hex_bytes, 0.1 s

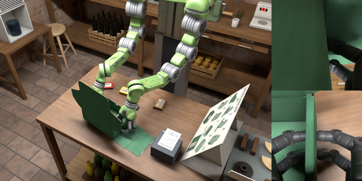R -272 1042 980, -39 79 -47, -78 -1 63, 6, tips 19 -16 128, 18 6 128, -18 6 127, -18 -18 127. L -78 1060 851, -29 89 -34, 76 0 -65, 0, tips 18 9 129, 18 -5 129, -18 -7 129, -18 8 130. Base. Camera 1071, 0 67 74, 100 1 0

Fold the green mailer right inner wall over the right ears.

800800800800800800FFF800800800800800800800800800800800800800800800800800800FFF800800800800800800800800800800800800800800800
